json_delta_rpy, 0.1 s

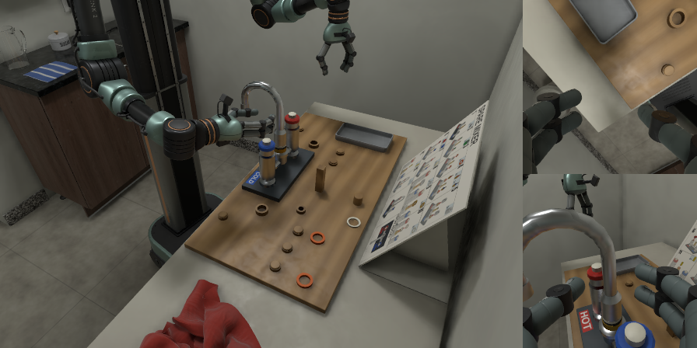R 479 -87 231, 14 97 -17, 99 -14 0, 46, tips 0 -32 146, 12 31 147, -12 31 147. L 440 318 209, 5 -1 -100, -47 -88 -2, 52, tips 0 35 146, 12 -34 146, -12 -34 146. Base. Camera 1029 -691 717, -52 57 -64, 75 66 -3

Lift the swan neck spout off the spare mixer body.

{"right": {"position": {"x": 0.0, "y": -0.5, "z": 0.0}}, "left": {"position": {"x": 0.0, "y": -0.5, "z": 0.2}}}
